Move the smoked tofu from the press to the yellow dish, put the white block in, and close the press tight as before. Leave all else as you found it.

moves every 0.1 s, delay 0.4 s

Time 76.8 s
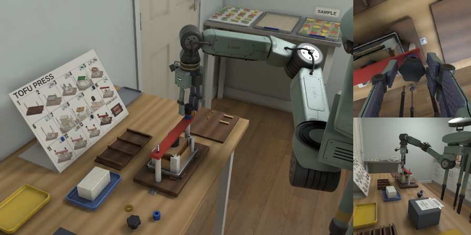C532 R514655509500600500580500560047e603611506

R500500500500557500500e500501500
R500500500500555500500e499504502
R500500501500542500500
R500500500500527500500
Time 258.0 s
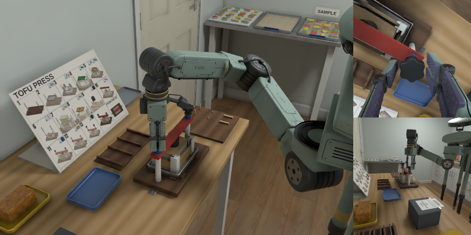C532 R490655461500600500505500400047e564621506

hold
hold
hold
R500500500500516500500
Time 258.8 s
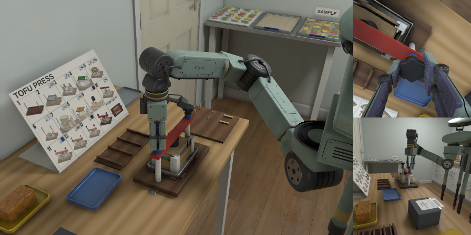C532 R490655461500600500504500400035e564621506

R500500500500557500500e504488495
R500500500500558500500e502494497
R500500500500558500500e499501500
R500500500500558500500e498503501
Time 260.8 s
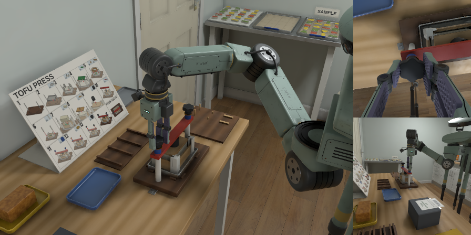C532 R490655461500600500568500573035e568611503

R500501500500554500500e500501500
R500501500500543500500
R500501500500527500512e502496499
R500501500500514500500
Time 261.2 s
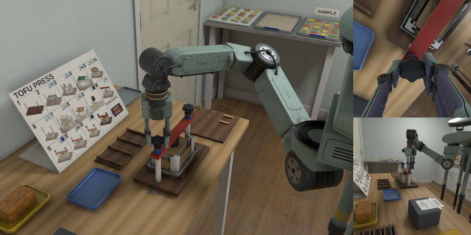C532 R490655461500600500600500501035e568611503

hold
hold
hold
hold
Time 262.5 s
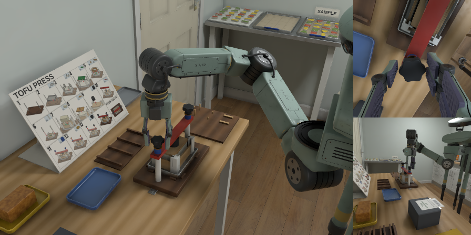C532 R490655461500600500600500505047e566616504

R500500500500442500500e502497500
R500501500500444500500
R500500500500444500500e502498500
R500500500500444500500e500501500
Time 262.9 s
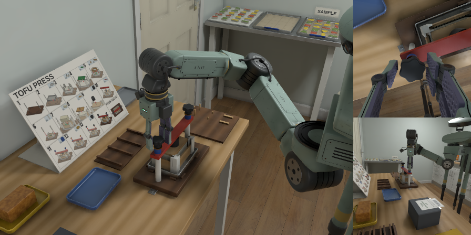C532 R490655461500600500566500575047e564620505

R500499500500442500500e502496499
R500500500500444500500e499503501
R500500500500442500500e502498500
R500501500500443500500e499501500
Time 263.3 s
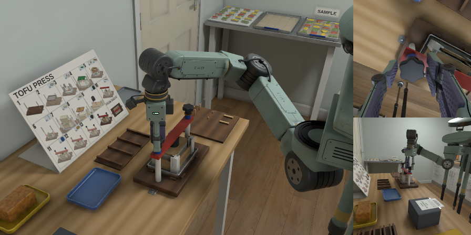C532 R490655461500600500492500600047e564620505

R500500500500442500500e501497499
R500500500500443500500e499503501
R500500500500444500500e502498500
R500500500500443500500e499502500
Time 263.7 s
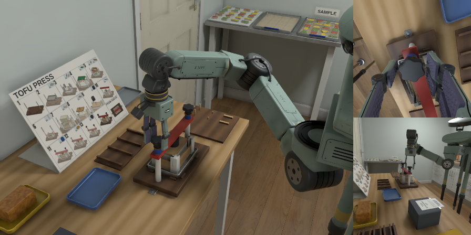C532 R490655461500600500429500570047e564620505

R500500500500443500500e500498499
R500500500500444499500e498504501
R500500500500444500500e500497499
R500500500500443500500e499501500
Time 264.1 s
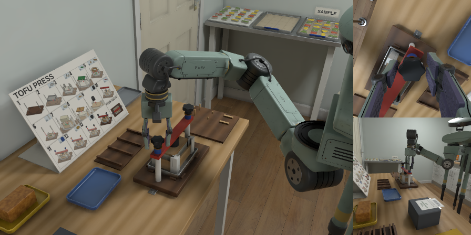C532 R490655461500600500401500486047e564620505

R500500500500444500500e502496499
R500500500500458500500e501497499
R500500500500472500500
R500500500500486500500
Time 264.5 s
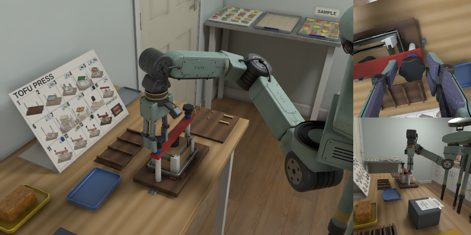C532 R490655461500600500441500419047e564620505

hold
R500500500
R500500500500501500480
hold
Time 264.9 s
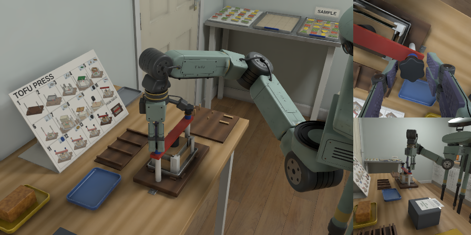C532 R490655461500600500499500400047e564619505

R500500500500500500500
hold
hold
hold
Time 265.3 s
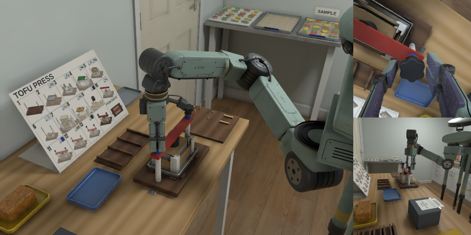C532 R490655461500600500503500400047e564620505

hold
R500499500500500500490
hold
hold
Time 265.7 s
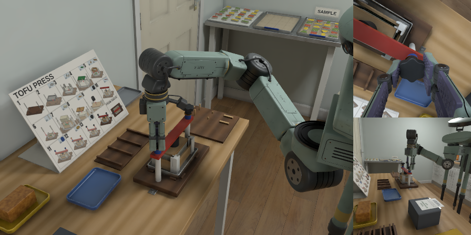C532 R490655461500600500503500400035e564620505

hold
hold
hold
hold
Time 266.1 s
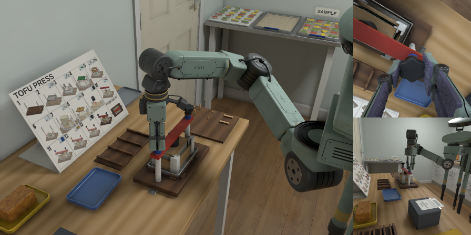C532 R490655461500600500503500400035e564620505

R501499500
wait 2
R501499500500515500500
R501499500500532500500
R501499500500547500500
R501499500500553500500e510477493
R501499500500557500500
R501499500500556500500e504489496
R501499500500557500500e499501500
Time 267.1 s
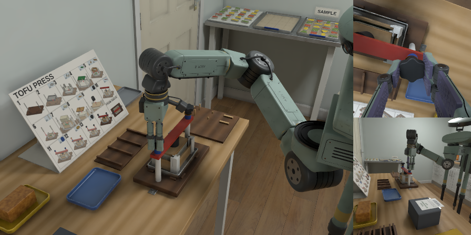C532 R490655461500600500475500403035e565618505

R500499499500557500500e499501500
R500499499500558500500e498503501
R500499499500557500500e500497499
R500499499500558500500e499500500
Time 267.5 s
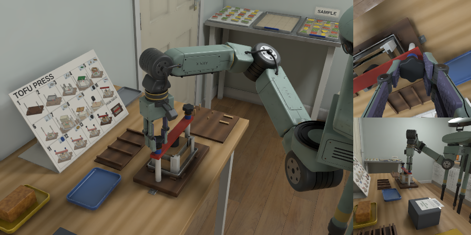C532 R490655461500600500414500450035e569611503

R500499499500556500500e500499499
R500499499500557500500e499501500
R500499499500557500500e498502500
R500499499500558500500e499500500
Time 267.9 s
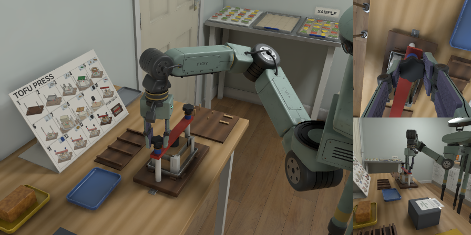C532 R490655461500600500404500529035e568611503

R499499500500556500500e500498499
R499499500500557500500e501495498
R499499500500558500500e499501500
R499499500500557500500e499501500
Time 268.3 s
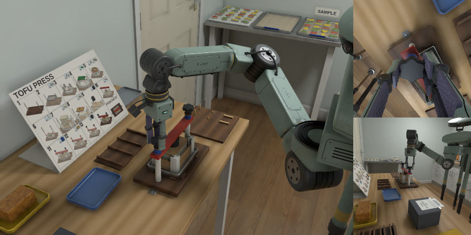C532 R490655461500600500455500590035e568612503

R499499500500557500500e498502501
R499499500500558500500e501497499
R499499500500556500500e500498499
R499499500500558500500e499502500
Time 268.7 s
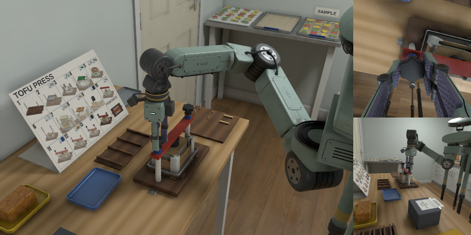C532 R490655461500600500533500594035e568611503

R500499500500557500500e500500500
R500499501500557500500e499503501
R500499501500555500500e501498500
R500499501500544500500
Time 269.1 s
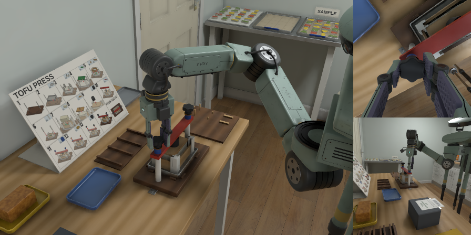C532 R490655461500600500591500541035e568611503

R500499500500528500512
R500499500500513500500
hold
hold
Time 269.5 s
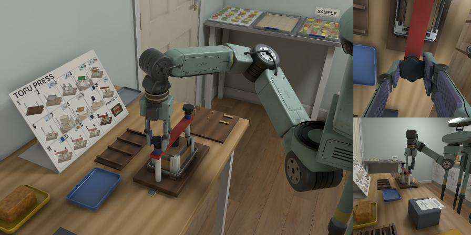C532 R490656461500600500593500464035e568612503

R500500500500500500500
hold
hold
hold
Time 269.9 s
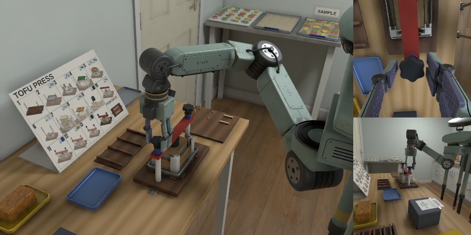C532 R490655461500600500586500448047e569608502

hold
R500501500
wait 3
R500500500500484500500
R500500500500468500500
R500500500500454500500
R500500500500447500500e490525508
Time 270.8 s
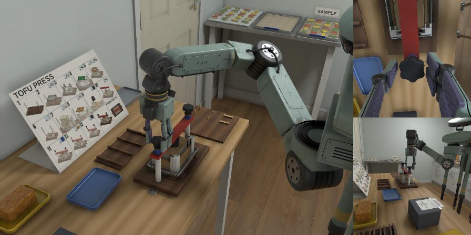C532 R490655461500600500586500448047e569609502

R500500500500444500500
R500501500500443500500
R500500500500442500500e497506501
R500500500500443500500e500500500
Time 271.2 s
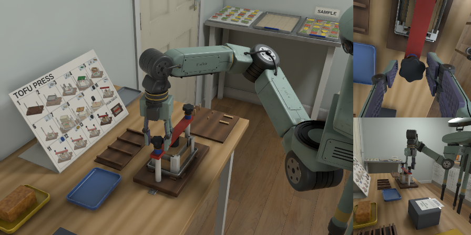C532 R490655461500600500599500485047e567613503

R500499500500442500500e502496499
R500500500500442500500e501501501
R500501500500444500500e501499500
R500500500500443500500e500502501
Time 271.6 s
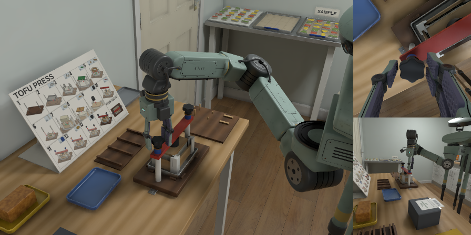C532 R490656461500600500580500560047e564621506

R500500500500443500500e501499500
R500500500500444500500e499501500
R500500500500443500500e501498500
R500500500500443500500e499501500
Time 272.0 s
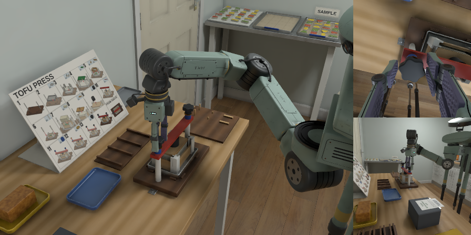C532 R490656461500600500510500599047e564620505

R500500500500443500500e502498500
R500500500500443500500e499502500
R500500500500443500500e500499500
R500500500500444500500e499501500
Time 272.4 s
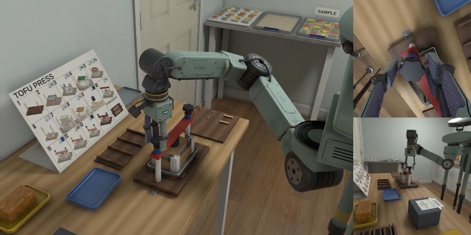C532 R490656461500600500435500576047e564620505

R500500500500442500500e501499500
R500500500500443500500e499501500
R500500500500443500500e501499500
R500500500500444500500e500500500
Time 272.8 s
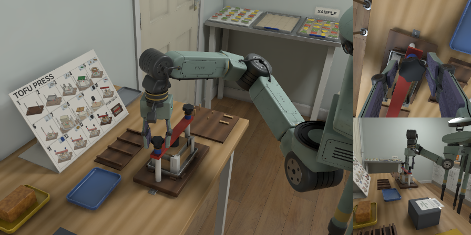C532 R490656461500600500400500505047e564620505

R500500500500442500500e500498499
R500500500500445500500
R500500500500458500500e496507501
R500500500500472500500e500500500
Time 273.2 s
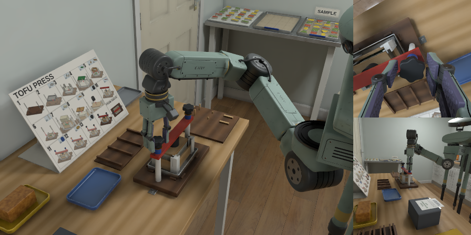C532 R490656461500600500428500431047e564620505

R500500500500487500500
hold
hold
R500500500500500500477
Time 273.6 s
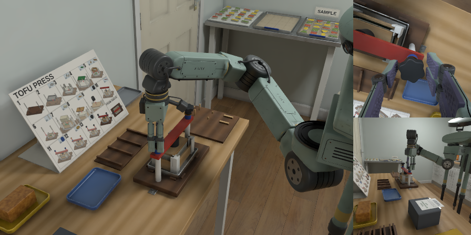C532 R490656461500600500493500400047e563622506

hold
hold
hold
hold
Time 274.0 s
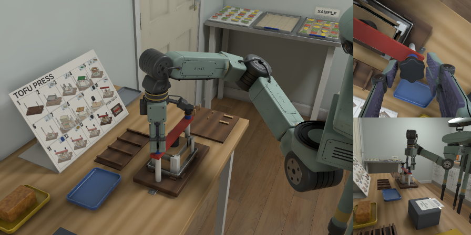C532 R490656461500600500505500400047e564621506

hold
hold
hold
R500500500500516500500
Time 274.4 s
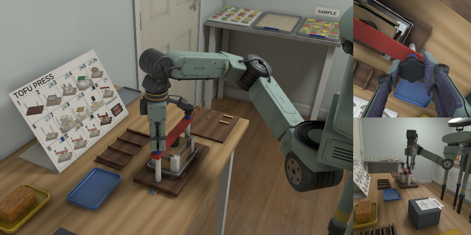C532 R490656461500600500505500400035e564621506

R500500500500532500500
R500500500500546500500
R500500500500552500500e510478494
R500500500500556500500
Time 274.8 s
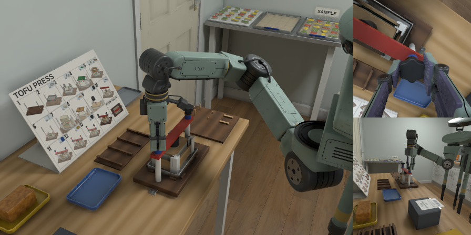C532 R490656461500600500504500400035e564621506

R500500500500556500500e504488496
R500500500500556500500e502493497
R500500500500557500500e499501500
R500500500500557500500e500499499
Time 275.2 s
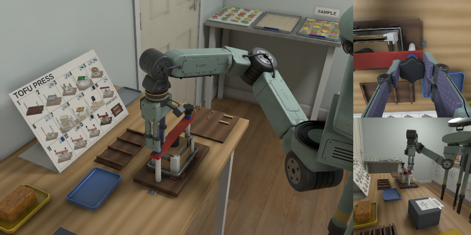C532 R490656461500600500442500419035e567615504

R500500500500556500500e499501500
R500500500500556500500e500497499
R500500500500557500500e499500500
R500500500500556500500e499501500
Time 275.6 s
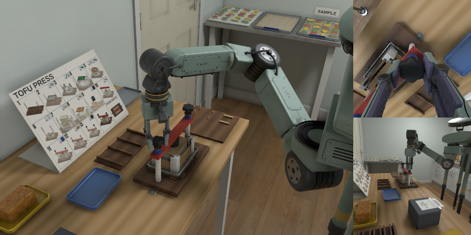C532 R490656461500600500401500485035e568611503

R500500500500556500500e499501500
R500500500500557500500e498504501
R500500500500556500500e500498499
R500500500500557500500e500500500
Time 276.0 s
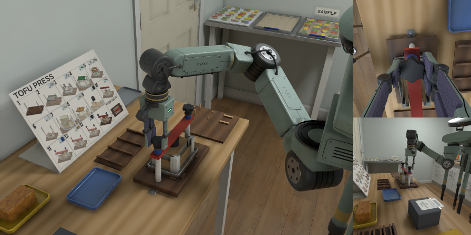C532 R490656461500600500420500560035e568611503

R500500500500557500500e500499500
R500500500500557500500e499503501
R500500500500554500500e502497499
R500500500500546500500e500501500
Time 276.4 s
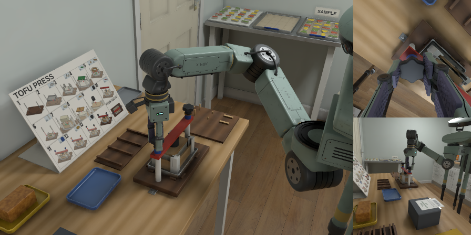C532 R490656461500600500487500599035e568612503

R500500500500535500500e500502501
R500500500500530500500
R500500500500529500500e501499500
R500500500500529500500e499505502
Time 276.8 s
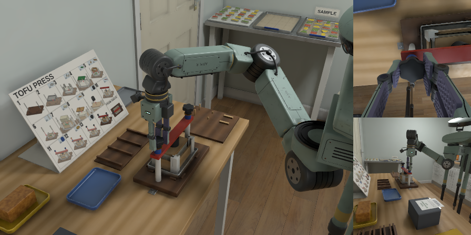C532 R490656461500600500561500579035e568611503

R500500500500527500500
R500500500500519500500
hold
hold
